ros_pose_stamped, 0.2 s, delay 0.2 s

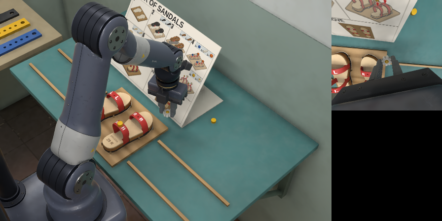R 457 80 95, 0 0 -100, 39 -92 0, 27. Base. Camera -180 -645 1176, 44 50 -75, 76 -65 0
pose: {position: {x: 0.4565, y: 0.0798, z: 0.0955}, orientation: {x: 0.980, y: 0.197, z: 0.001, w: 0.002}}
gripper: {position: 0.0267}
base: {forward: 0.0000, left: 0.0000, turn_left: 0.000}

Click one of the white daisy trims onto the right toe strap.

pose: {position: {x: 0.3891, y: 0.1385, z: 0.0957}, orientation: {x: 0.980, y: 0.199, z: -0.002, w: -0.001}}
gripper: {position: 0.0168}
base: {forward: -0.0001, left: -0.0001, turn_left: 0.000}
